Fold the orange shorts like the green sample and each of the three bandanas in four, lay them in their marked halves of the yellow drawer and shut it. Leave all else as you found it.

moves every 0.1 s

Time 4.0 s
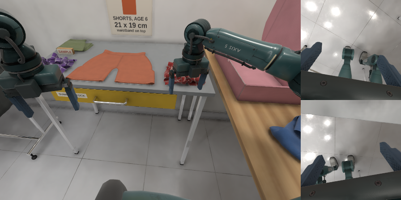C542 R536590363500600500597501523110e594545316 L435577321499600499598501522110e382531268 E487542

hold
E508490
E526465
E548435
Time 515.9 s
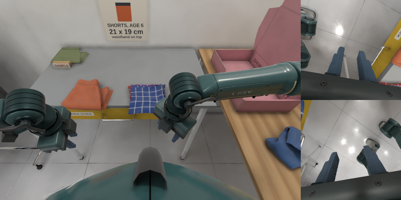C548 R517610310491599508569512429050e596545304 L440613306498599517485483597027e373553264 E500548

R522503503503514505500 L518510522508503501500
R519503504503514505500 L517511522508504501500
R517503504503515505500 L516512522508504501500
R513503505503515505500 L515513522508503501500
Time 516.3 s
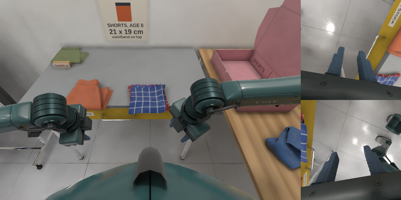C548 R525611312486598515551520416050e607547297 L448617316498596528491472595027e379560272 E500548

R509503505503514505500 L514513522507503501500
R505503506504513505500 L513513522507503501500
R503504506506512505500 L512514523507503501500
R501504508508511504500 L511516523507503501500
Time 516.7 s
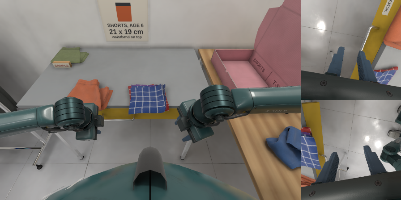C548 R528613314482595524532529410050e612550292 L454623325498592538495462592027e384565278 E500548

R500504510509510504500 L511517523507502500500e512509510
R500504512509509504500 L510519524506501500500
R500505514509508504500 L509521524506501500500
R500505516510508504500 L509524523506502500500
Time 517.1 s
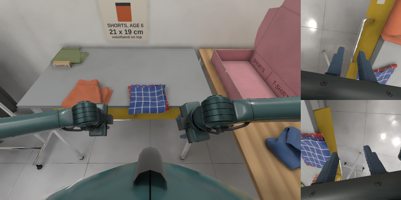C548 R528614319481590539517542411050e612553291 L458632335498589546497454589027e390570282 E500548

R500505516510508504500 L508524524506502500500
R501505516509508503500 L506524523506501500500
R500505516508507503500e497507501 L505522521506501500500
R500504513507506503500 L504518516504501500500
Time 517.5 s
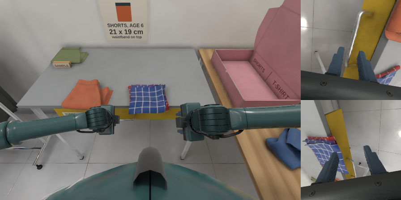C548 R528617326482583552505554416050e611557290 L461642345499584554499446584027e395575284 E500548

R500503509505504502500 L502512511503501500500
R500501505 L501506506
hold
R500500500
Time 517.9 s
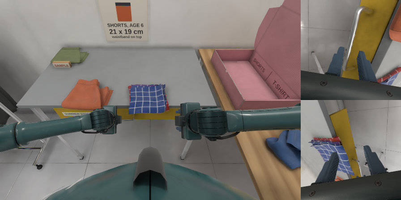C548 R528617329482581556501557418050e611559290 L462645348500583556500444583027e397577285 E500548

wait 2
L500502502
L500505503
L500509505
L499511507
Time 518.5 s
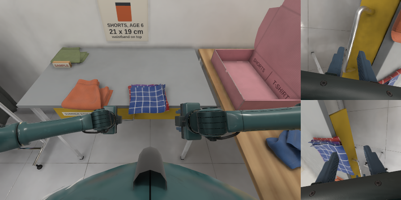C548 R528617329482581556501557418050e611559290 L462647349500583556500444583027e398578285 E500548

L500512509
L500513509
L500513509
L499511508
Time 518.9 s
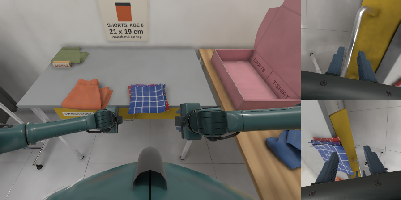C548 R528617329482581556501557418050e611559290 L462653353500583556500444583027e401580286 E500548

L500509507
L500506505
L500503502
hold
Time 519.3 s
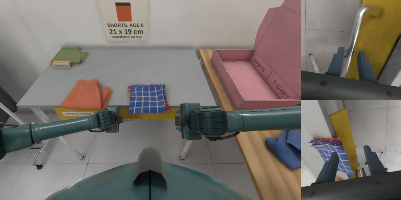C548 R528617329482581556501557418050e611559290 L462655355500583556500444583027e403581287 E500548

hold
hold
L500500500500500500495
hold
hold
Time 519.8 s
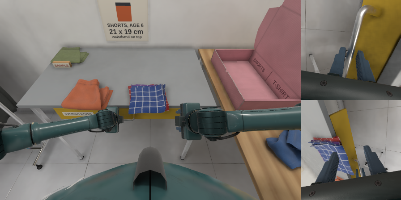C548 R528617329482581556501557418050e611559290 L462656355500583556500444583022e403581287 E500548

L500500500500500500495
hold
L500500500500500500495
hold
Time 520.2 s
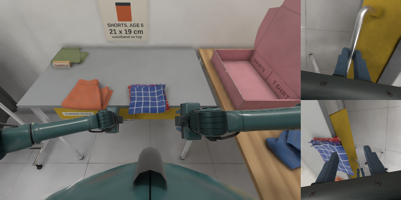C548 R528617329482581556501557418050e611559290 L462656355500583556500444583012e403581287 E500548

L500499501500500500496
hold
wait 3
L500499499
L500499496
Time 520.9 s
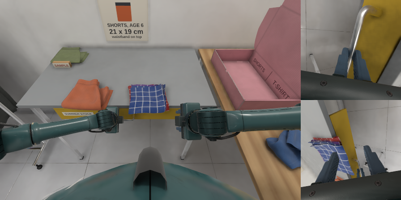C548 R528617329482581556501557418050e611559290 L462656355500583556500444583012e403581286 E500548

L501499492499500500500
L501499486498500500500
L501500482497500500500
L501500480496500499500
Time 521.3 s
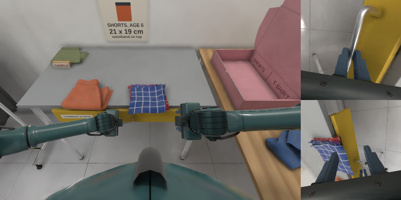C548 R528617329482581556501557418050e611559290 L462656349500584554500446584012e401581285 E500548

L501500480496500499500
L502500482496500500500
L502500485
L502500488498500499500
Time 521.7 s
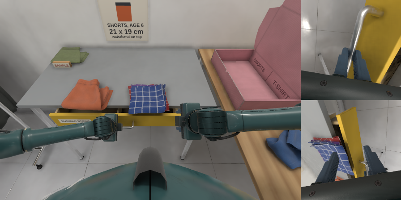C548 R528617329482581556501557418050e611559290 L462656343499586550500450586012e399581283 E500548

L502500492498500499500
hold
L502500498
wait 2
L502500496
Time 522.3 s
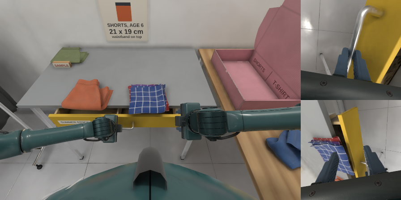C548 R528617329482581556501557418050e611559290 L462656342500587549500451587012e399581283 E500548

L502500491498500499500
L502500484497500499500
L503500477495500499500
L503500472494500499500
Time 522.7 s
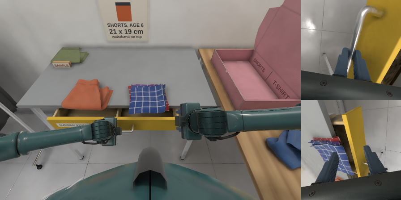C548 R528617329482581556501557418050e611559290 L461656337500588547500453588012e397581281 E500548

L503501469494500499500
L504501468494500499500
L504501467493501499500
L504501467493501499500
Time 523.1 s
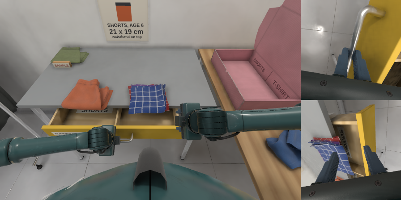C548 R528617329482581556501557418050e611559290 L461656325499592540500460592012e394581278 E500548

L504501467493502499500
L503501467493502499500
L503501466492502499500
L502501466492503499500
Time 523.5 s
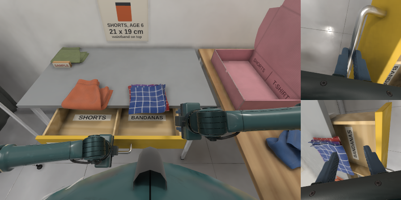C548 R528617329482581556501557418050e611559290 L461655311500595531500469595012e392581275 E500548

L502501466492503500500
L502501467493502500500
L501501467493502500500
L501501467493502500500
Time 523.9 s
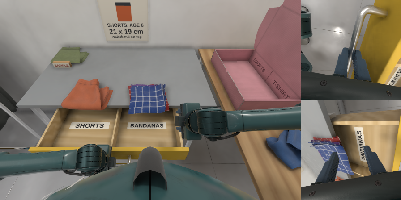C548 R528617329482581556501557418050e611559290 L461655298502598522501478598012e389581271 E500548

L500502469493502501500
L500502474494502501500
L500502479495502501500
L500502486496501500500
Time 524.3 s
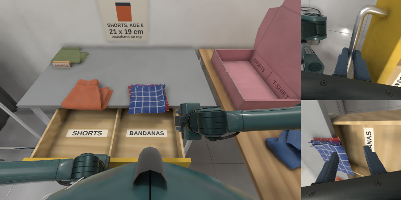C548 R528617329482581556501557418050e611559290 L461655288502599515502485599012e388581269 E500548

hold
hold
hold
L500500500500500500500
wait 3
L500500500500501500514
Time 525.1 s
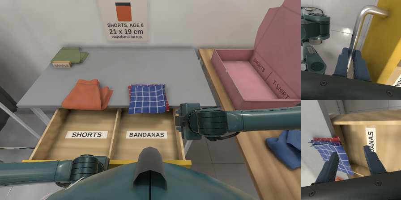C548 R528617329482581556501557418050e611559290 L461655287502599513501487599012e388581268 E500548

hold
hold
hold
hold
hold
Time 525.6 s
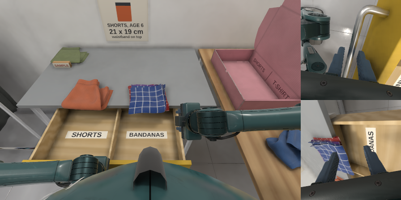C548 R528617329482581556501557418050e611559290 L461655287502599513501487599026e388581268 E500548

L500494499500501501500
L500487499
L500477499500500501500
L500470500500499501500
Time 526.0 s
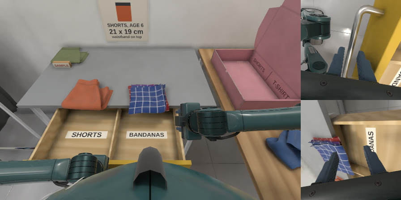C548 R528617329482581556501557418050e611559290 L461651286501599513502487599026e387580269 E500548

L500466500
L500465501500499501500
L499464504502500499500
L498464509504501497500
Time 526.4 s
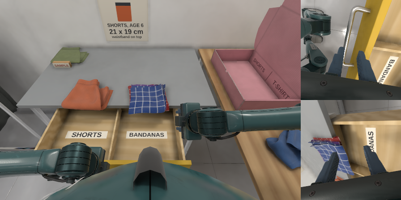C548 R528617329482581556501557418050e611559290 L461635287501599515501485599026e385575271 E500548

L497466516505501496500
L497469523505501495500
L496475527506502494500
L495480528508502493500
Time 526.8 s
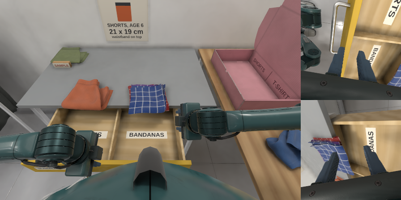C548 R528617329482581556501557418050e611559290 L459622296509597522502478597026e380567270 E500548

L495483530509503492500
L494485532510503492500
L493487534510503492500
L493489536510503491500
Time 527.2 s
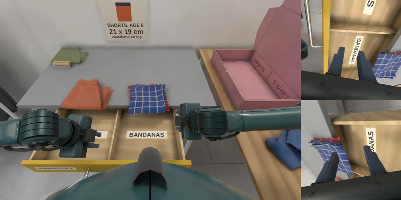C548 R528617329482581556501557418050e611559290 L457615309521592534503464593026e375560264 E500548

L492491537510503492500
L492494534509503493500
L494497528508503494500
L496499520505502496500
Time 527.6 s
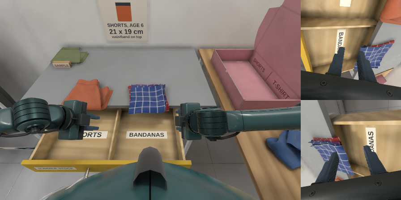C548 R528617329482581556501557418050e611559290 L454613322531584544502453588026e373556260 E500548

L498499511503500498500
L499499504501500499500
hold
hold
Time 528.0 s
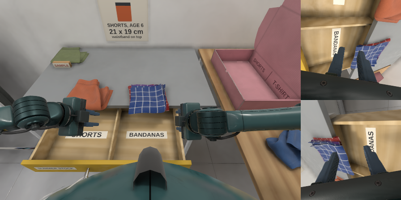C548 R528617329482581556501557418050e611559290 L454613326534582546502450587026e372556260 E500548

hold
R499501499499500501500
R497503495497500502500
R494506490494499504500
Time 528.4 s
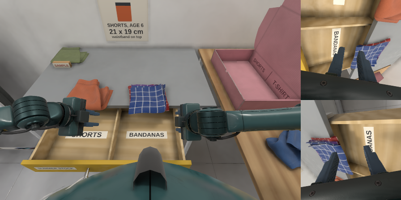C548 R527618328481582555500556417050e611559290 L454613326534582546502450587026e372556260 E500548

R489508485491499507500
R485510480488499509500e500500500
R482511474484498511500e501500499
R478509469481499514500e502501498
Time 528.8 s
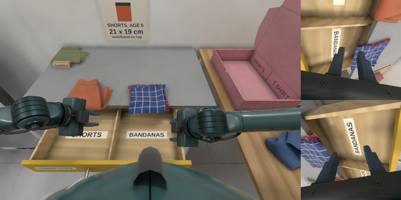C548 R520622318467587536495537407050e611559290 L454613326534582546502450587026e372556260 E500548

R475505466479500518500e503502496
R471500463477501520500e503502496 Le500497502
R469494463475503522500e503502496
R467486465473506524500e503502496 L500500500
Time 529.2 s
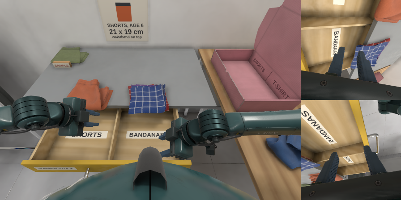C548 R508621302442581508486500401050e612561288 L454613326534582546502450587026e372556260 E500548

R467478470472509526500e504503495
R468470478472513527500e504503495
R470465488471516528500e504503495
R474462499471519528500e504503494
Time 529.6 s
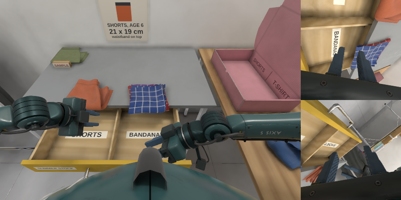C548 R496609295418557494477458412050e614562286 L454613326534582546502450587026e372555260 E500548

R480461512472522527500e504503494
R487463524472526525500e504503494
R495469535472528523500e503503494
R504477542474530521500e504504494
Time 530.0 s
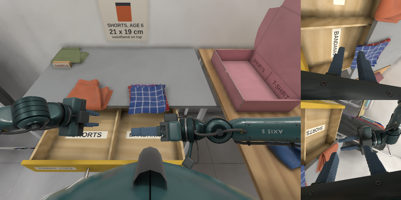C548 R490594304403524510475418448050e615563284 L454613326534582546502450587026e372556260 E500548

R512486548475532518500e504504494
R520496548475532515500e503504494
R526505547476532512500e503503495
R531513543478531509500e503503495
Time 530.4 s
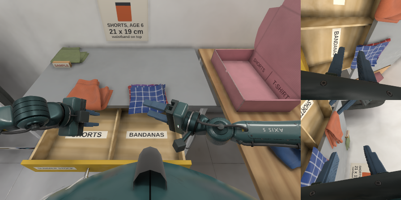C548 R500592327416514552482402499050e616564282 L454613326534582546502450587026e372555260 E500548

R535519537480530506500e502502496
R536523530481527503500e502502496
R535525523483524502500e502501497
R533525517485522501500e501502497
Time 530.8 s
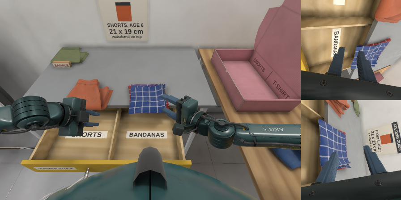C548 R515602339439528574493405530050e618565280 L454612326534582546502450587026e372555260 E500548

R529523511487519500500
R524519506489515499500
R519515504491511499500
R514511502494508499500
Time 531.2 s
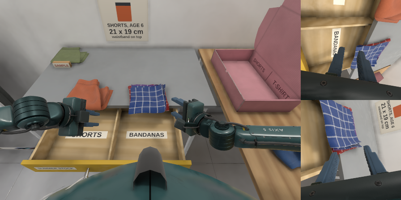C548 R524610341455541579499411545050e618565279 L454613326534582546502450587026e372555260 E500548

R508506501497505499500
hold
hold
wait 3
L502500499499500498500
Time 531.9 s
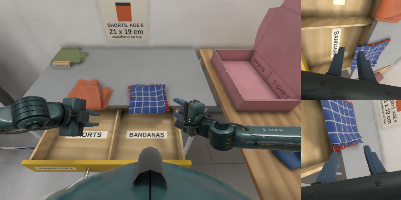C548 R525611341458542580500412547050e618565279 L454613326534582546502450587026e372556260 E500548

L508501496498500495500
L515501493495499491500
L523500489492498487500
L528498486489498482500e502501504
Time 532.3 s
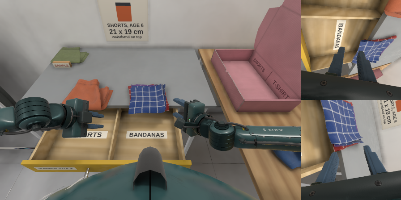C548 R525611341458542580500412547050e618565279 L460613323543580541495457590026e373557261 E500548

L534494484487497477500e501499504
L538490483484494474500e502503504
L540485484482492471500e503504505
L539479487479490468500e503504505
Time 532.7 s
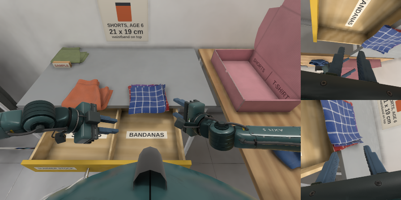C548 R525611341458542580500412547050e618565279 L475609316568567529476484596026e374558263 E500548

L536474492477488466500e503504505
L532471498475485466500e504505506
L526470506473482466500e504504507
L519472514471479467500e504505507
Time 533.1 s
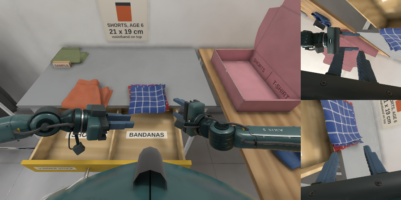C548 R525611341458542580500412547050e618565279 L489597315589538527460535584026e375559265 E500548

L511476521470477468500e505506506
L502483527470475470500e505506506
L494493531469473473500e505505506
L488501532469473476500e505505506
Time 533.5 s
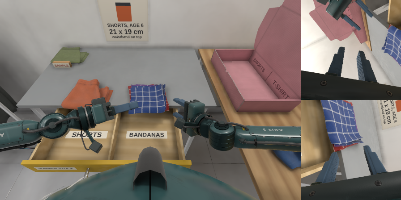C548 R525611341458542580500412547050e618565279 L491590326586515548462583541026e377562268 E500548

L483512531470472480500e504505506
L479520527472473483500e504505505
L477525522474474486500e504504505
L477528517476476489500e504503505
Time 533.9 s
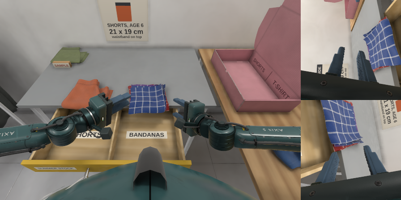C548 R525611341458542580500412547050e618565279 L482597338566521572480597490026e379564270 E500548

L478529512479479492500e504503505
L480527507482482495500e503502504
L483524503485485496500e502501504
L487518501489488498500
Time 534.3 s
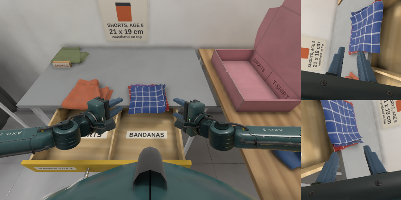C548 R525611341458542580500412547050e618565279 L474609341548537579496591460026e380564272 E500548

L490513500492492499500
L495507499496496499500
L498503500499498500500
hold
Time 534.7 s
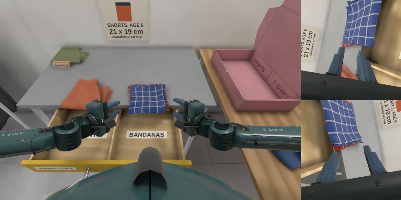C548 R525611341458542580500412547050e618565279 L471612341542542580500588453026e381565273 E500548

L500500500
hold
R499501500500500500522 L501501500500500500540
R498504501500501499500 L503503501500499501540
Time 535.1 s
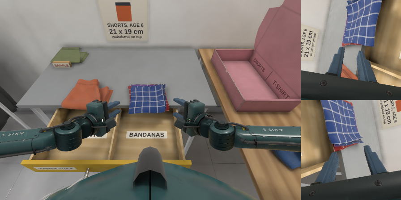C548 R525611341458542580500412547051e618565279 L471612341542542580500588453026e381565273 E500548

R495507501500503499500 L505507501500498501540
R492512501500504498500 L507512501500496502536
R490515502501505497500 L509514502501495503500
R489517503501506497500 L511517503501494503500
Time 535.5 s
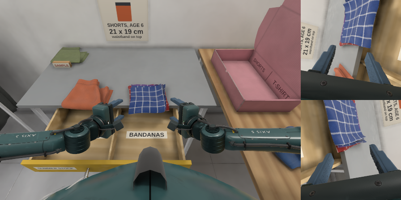C548 R522616342464543583500411546072e613570282 L474617342537543582500589454064e385570276 E500548

R488517503501506497500 L512518503501493503500
R488518503501506496500 L512518503501493503500
R489518503501506496500 L511518503501494503500
R489517503501506497500 L511517503501494503500
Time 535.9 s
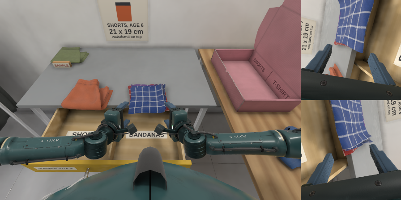C548 R517624343473544586500411545072e604578286 L479624343527543586500589455073e394579280 E500548

R490515502501506498500e479513507 L510515502501495503500e520513509
R493511501501504498500 L508511501500496502500
R495507501501503498500 L504507501500497502500
L502504501
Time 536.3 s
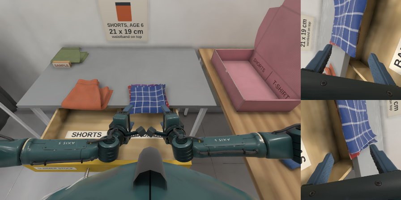C548 R514629344481543588500410544072e596583288 L483629344520543588500590456073e401583283 E500548

R499501500
hold
hold
R500501502 L500500502
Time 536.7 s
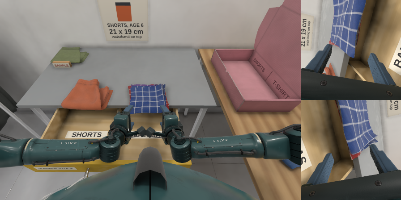C548 R514629344481543588500410544072e596583288 L483630344519543588500590456073e401584283 E500548

R499502505 L500501505
R498502508501500500500 L500503508501500499500
R498503510 L500504510502500499500
R498503511501500500500 L501503511502500500500
